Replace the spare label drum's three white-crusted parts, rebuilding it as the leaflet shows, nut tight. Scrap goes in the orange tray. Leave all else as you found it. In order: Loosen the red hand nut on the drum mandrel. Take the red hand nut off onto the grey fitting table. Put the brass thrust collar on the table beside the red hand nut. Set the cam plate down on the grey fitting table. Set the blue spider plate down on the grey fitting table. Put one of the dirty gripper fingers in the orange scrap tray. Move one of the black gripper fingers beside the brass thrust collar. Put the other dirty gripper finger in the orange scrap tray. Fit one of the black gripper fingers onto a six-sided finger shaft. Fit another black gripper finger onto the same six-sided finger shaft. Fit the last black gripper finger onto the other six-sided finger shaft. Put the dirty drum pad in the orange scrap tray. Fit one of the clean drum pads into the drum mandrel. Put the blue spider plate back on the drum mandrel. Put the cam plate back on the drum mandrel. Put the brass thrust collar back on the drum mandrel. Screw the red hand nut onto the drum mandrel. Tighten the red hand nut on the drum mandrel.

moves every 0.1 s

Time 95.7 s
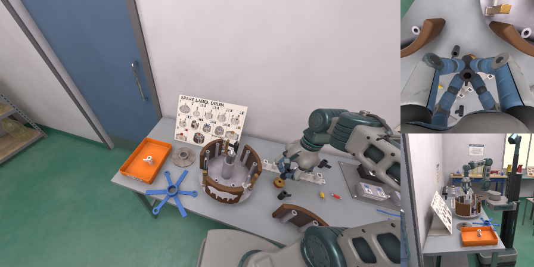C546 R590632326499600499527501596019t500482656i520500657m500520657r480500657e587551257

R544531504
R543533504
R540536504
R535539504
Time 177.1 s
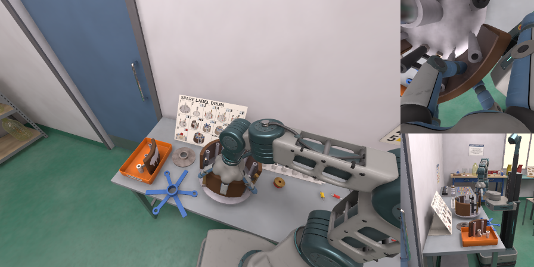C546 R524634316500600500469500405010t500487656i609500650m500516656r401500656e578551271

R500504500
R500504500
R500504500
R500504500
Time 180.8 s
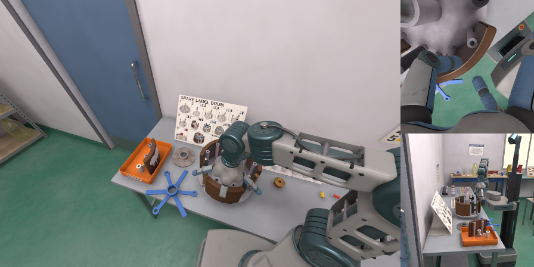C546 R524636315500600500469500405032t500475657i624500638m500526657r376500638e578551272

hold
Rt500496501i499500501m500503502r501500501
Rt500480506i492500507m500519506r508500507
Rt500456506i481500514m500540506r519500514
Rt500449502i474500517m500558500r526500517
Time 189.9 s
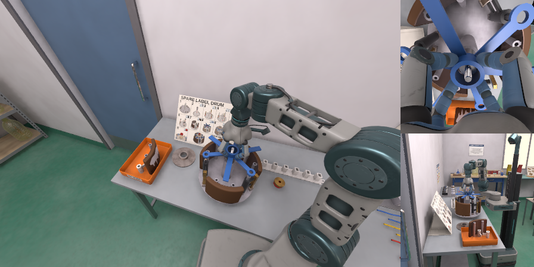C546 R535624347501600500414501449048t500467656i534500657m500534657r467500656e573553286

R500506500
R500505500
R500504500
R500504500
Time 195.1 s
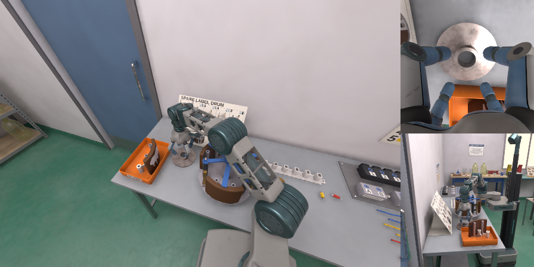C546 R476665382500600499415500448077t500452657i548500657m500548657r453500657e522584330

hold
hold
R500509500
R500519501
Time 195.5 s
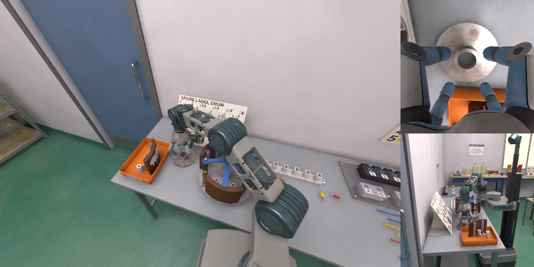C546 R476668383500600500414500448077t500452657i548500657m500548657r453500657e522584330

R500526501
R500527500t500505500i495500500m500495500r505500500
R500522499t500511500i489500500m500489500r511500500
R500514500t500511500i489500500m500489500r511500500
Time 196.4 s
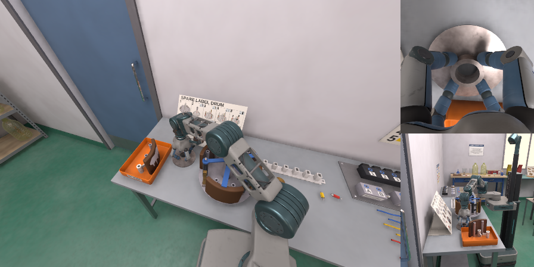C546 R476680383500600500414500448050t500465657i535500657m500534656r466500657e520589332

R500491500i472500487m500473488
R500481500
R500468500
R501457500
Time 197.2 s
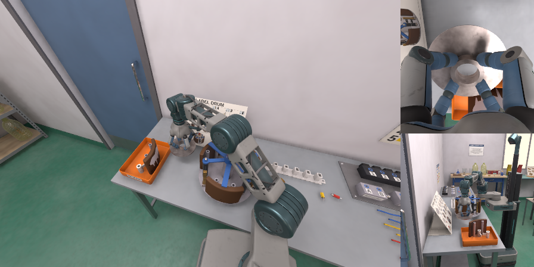C546 R477650382500600500414500448048t500466656i534500656m500533656r467500656e524578327

R515449491
R519451488
R524455485
R528458483e525485486
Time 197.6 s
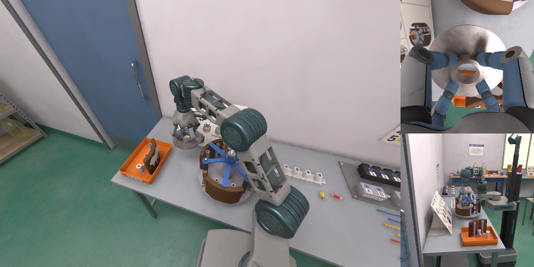C546 R485630377500600500414500448048t500466656i534500656m500533656r467500656e531569321

R532462481e530488484
R536465480e530486482
R538470478e531484477
R540474476e532484474
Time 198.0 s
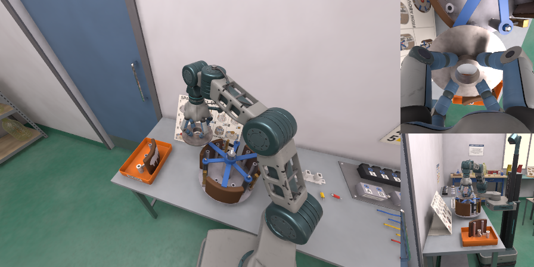C546 R500615368500600501414500448048t500466656i534500656m500533656r467500656e545563313

R542478475
R544482474
R544487474
R544491474
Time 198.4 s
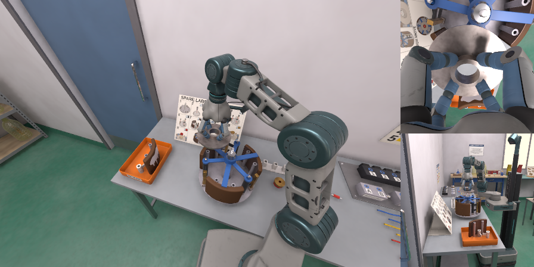C546 R518608357500600501414500448048t500466656i534500656m500533656r467500656e560556300

R542496475
R537501477
R526507484
R516511491
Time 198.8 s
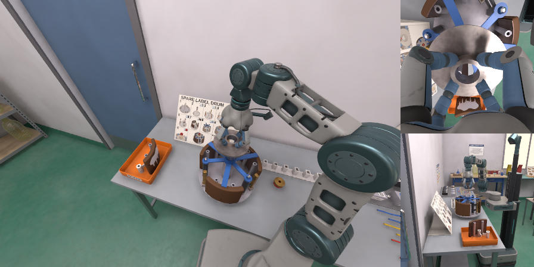C546 R533608348500600501414500448048t500466656i534500656m500533656r467500656e571553287

R507518497
R502523499
R500523499
R500518500
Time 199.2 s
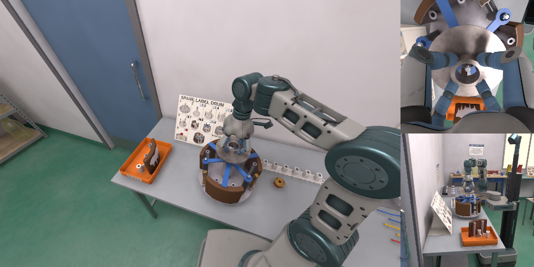C546 R535618347500600500414500448048t500466656i534500656m500533656r467500656e573553285

R500510500
hold
hold
hold
R500499500
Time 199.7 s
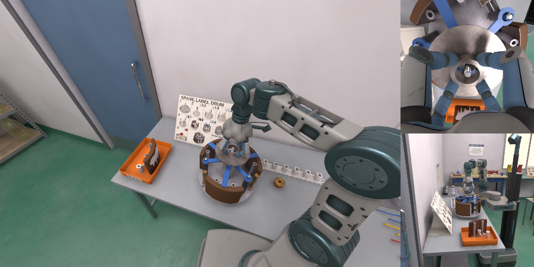C546 R535621347500600500414500448048t500466656i534500656m500533656r467500656e573553285

R500501500
R500503500
R500504500
R500504500
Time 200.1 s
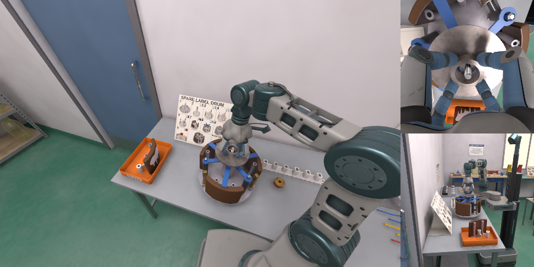C546 R535622347500600500414500448048t500466656i534500656m500533656r467500656e573553285

R500504499
R500504499
R500504500
R500504500
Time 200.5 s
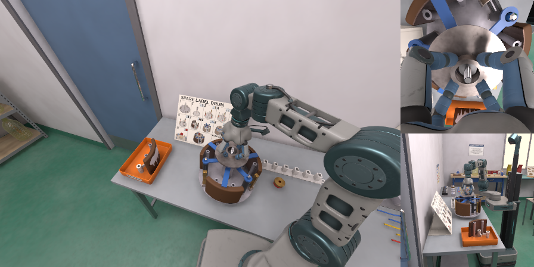C546 R535625347500600500414500448048t500466656i534500656m500533656r467500656e573553286

R500504500
R500504500
R500504500
R500504500
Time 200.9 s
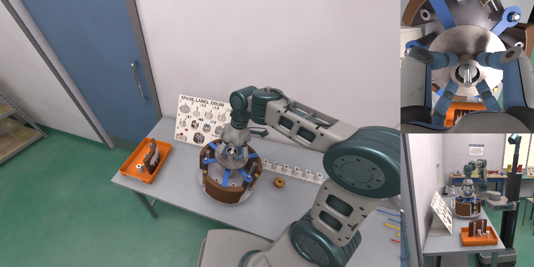C546 R535627347500600500414500448048t500466656i534500656m500533656r467500656e572553286

R500504500
R500504500t500508497i486499495m500487495r513499495
Rt500499500i499500500m500499500r499500500
Rt500498500i502500500m500502500r498500500
R500500500t500496500i504500500m500504500r496500500
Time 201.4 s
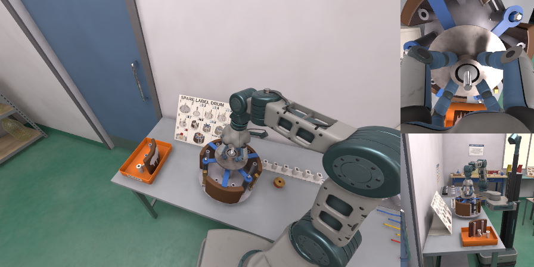C546 R535629347500600500414500448051t500465656i535500657m500534656r466500656e572554286

Rt500490500i511500500m500511500r489500500
Rt500489501i512500500m500512501r488500501
Rt500492501i508500501m500509501r491500501
hold
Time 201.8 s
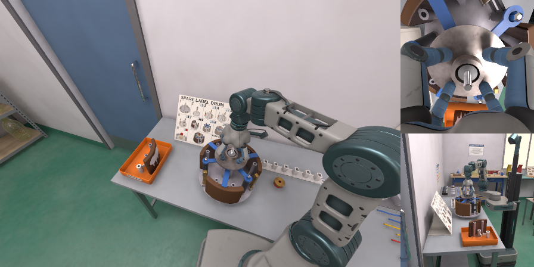C546 R535629347500600500414500448073t500454657i546500657m500546657r454500657e572554286

hold
R500492500
R500482500
R501471500500501500500t500504500i493500499m500494499r506500499
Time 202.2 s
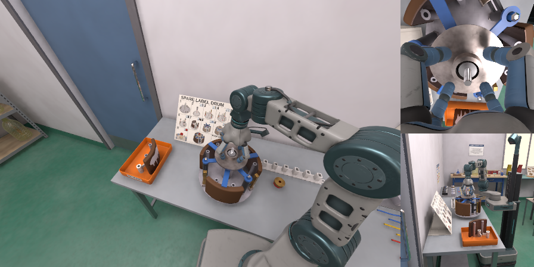C546 R535625347500600500414500448075t500453657i547500658m500547657r453500657e573553286

R504464499500502500500t500502500i497500500m500498500r502500500
R510465499500503500500t500505500i492500499m500492499r508500499
R516472498500504500500t500500501i501500500m500501500r499500500
R526482497499504500500
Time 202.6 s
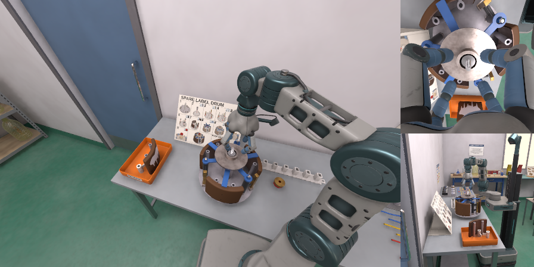C546 R539611346500600501412500452066t500457657i541500657m500542657r458500657e575552283

R535493496499505500500m500503501r497500501
R541504495500505500500
R546514494500506500500
R547521494500506500500
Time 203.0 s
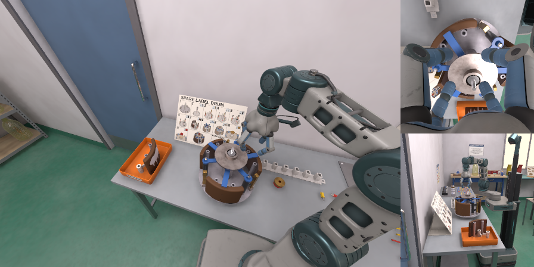C546 R556612344500600500409500459070t500456658i544500657m500545658r455500658e581551276

R545525494500505500500
R543528494500505499500
R541531495500505499500
R540533495500505500500
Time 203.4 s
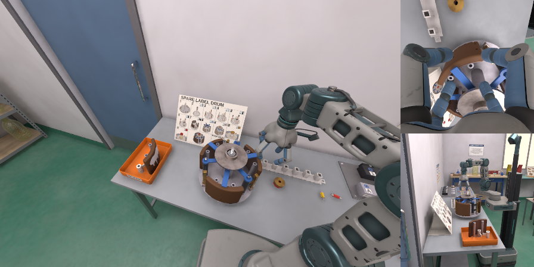C546 R575624342500600500406500466070t500456658i544500657m500545658r455500658e585551271

R538535495500504500500
R536536495500504499500
R535538495501505499500
R533540496501505499500
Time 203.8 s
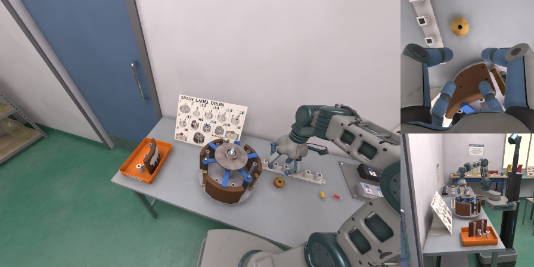C546 R591640339500600500404500472070t500456658i544500657m500545658r455500658e589552271

R530541496500504500500
R524541497500504500500
R519539498501504499500e509510512
R511531498501503499500
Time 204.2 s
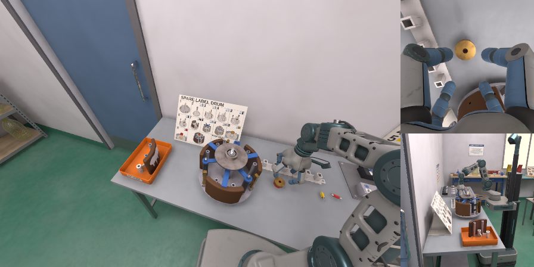C546 R602658338500600499402499478070t500456658i544500657m500545658r455500658e593556277

R505521499501503500500
R501510501
R500503500
hold
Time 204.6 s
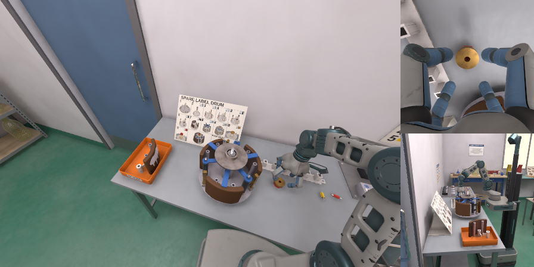C546 R603664338499600500402499481070t500456658i544500657m500545658r455500658e594557279

hold
R500509501
R500519500
R500526500
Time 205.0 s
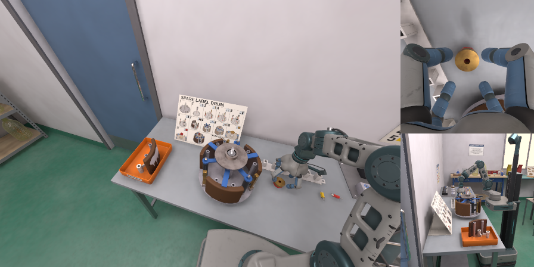C546 R603667338500600500402500481070t500456658i544500657m500545658r455500658e594558281

R500527500t500507500i495500501m500494500r506500500
R500521499t500513500i489500501m500488500r512500500
R499514500t500513499i488500500m500488500r512500500
R499507500t500507500i487500500m500487500r512500500
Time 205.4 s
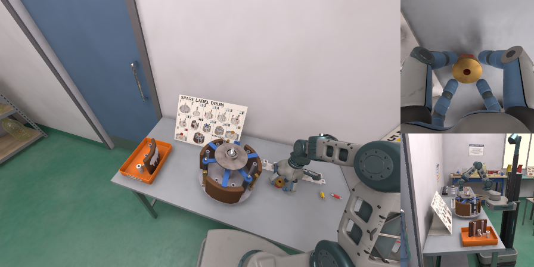C546 R603677338500600500402500481050t500466658i536500658m500536658r464500658e595561287

R500502500t500501500i494500500m500494500r506500500
Rt500501500i499500500m500499500r501500500
Rt500506498i493500497m500492497r507500497
R500500500500500499500t500511496i485500494m500485494r515500494
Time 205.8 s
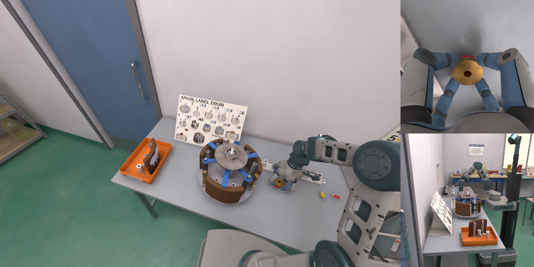C546 R603677338500600500402500481046t500468658i532500658m500533658r467500658e595561287

Rt500513494i480500491m500480491r520500491
R500495500t500512495r519500492
R500488500
R499476500
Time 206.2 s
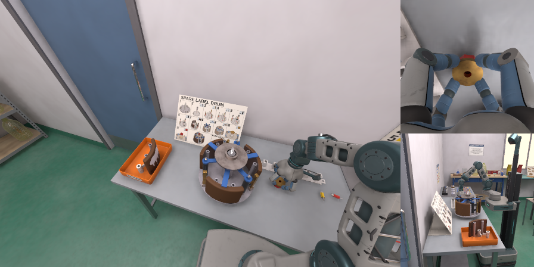C546 R603675337500600500402501481043t500470657i531500657m500532657r469500657e594560285

R498464500
R495456501
R492452502
R487450502
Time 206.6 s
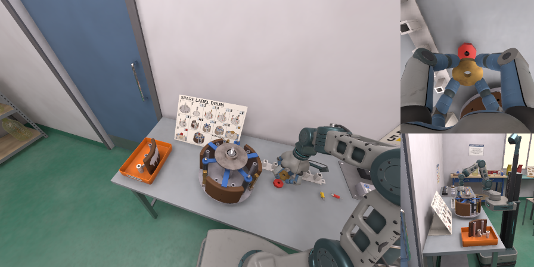C546 R601657338501600501402501481043t500470657i531500657m500532657r469500657e592555276

R482451502
R476453503
R472456504
R468459505
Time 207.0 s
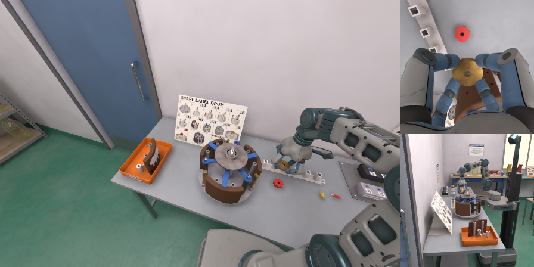C546 R592637339501600501402501481043t500470657i531500657m500532657r469500657e588552269

R465462505
R461465506
R458469506
R456472506
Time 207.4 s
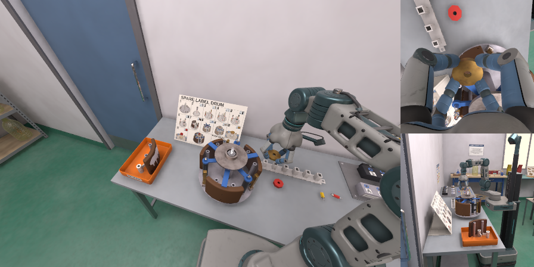C546 R576622341501600500402501481043t500470657i531500657m500532657r469500657e585551270

R454476506
R452480506
R451483507
R451487507
